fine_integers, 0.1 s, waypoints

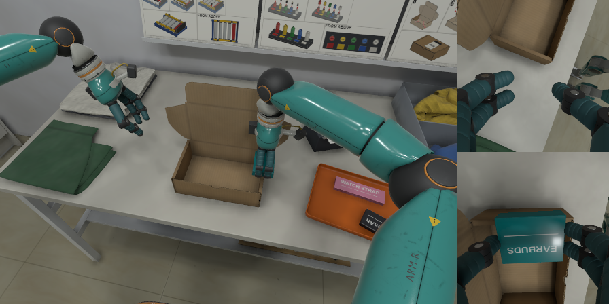R 566 -122 937, -1 -1 -100, -100 -5 1, 64, tips 0 -42 145, 12 39 147, -12 39 147. L 549 200 1029, 1 -43 -90, -94 -32 14, 40, tips 0 29 146, 12 -28 147, -12 -28 147. Base. Camera 124 -123 1477, 64 14 -76, 21 -98 -1
56597,-12200,93735,22669,-21615,-15,6447,0,-4246,14531,1152,3921,14659,-1152,3901,14660,54863,20026,102881,22698,-15751,3654,3986,0,2913,14567,1151,-2793,14671,-1152,-2773,14670,0,0,0

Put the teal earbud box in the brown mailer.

57864,-6381,93135,22661,-21657,-2,4978,0,-2869,14368,1151,2825,14557,-1152,2817,14557,54880,20032,102863,22804,-15602,3624,3997,0,2925,14564,1151,-2810,14668,-1151,-2744,14663,-15,24,4
